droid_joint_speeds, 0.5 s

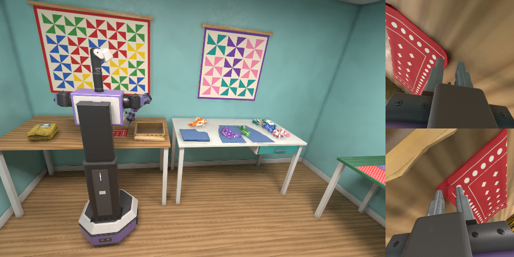R joints 85 22 54 60 118 75 -71, 524 -124 38, -33 35 -88, -86 29 43, 24. L joints 77 33 69 54 99 89 -84, 535 227 38, -33 -35 -88, 86 28 -43, 24. Torso joints 833. Base. Camera -1437 -383 881, 89 -22 -39, -20 -98 9

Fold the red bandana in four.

[0.20, 0.06, -0.08, 0.29, -0.10, -0.19, 0.44, 0.75, 0.22, 0.15, -0.08, 0.55, -0.25, -0.25, 0.46, 0.74, 0.000, 0.000, 0.000, 0.000]
